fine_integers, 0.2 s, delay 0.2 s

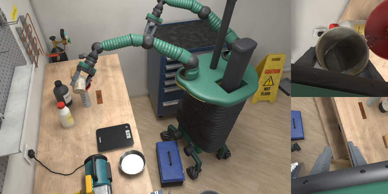R 435 308 319, -19 54 -82, 33 82 47, 40. L 241 912 261, -35 72 -59, 7 -61 -79, 79. Base. Camera -807 1045 1211, 59 -34 -73, -50 -87 0
43524,30766,31934,-3885,-27298,-7747,4025,24051,91173,26059,-22137,-2792,3654,7934,0,0,0

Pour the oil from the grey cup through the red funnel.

43505,30757,31930,-3884,-27294,-7754,4025,24309,91047,26137,-21343,-2273,4907,6956,-1,6,0
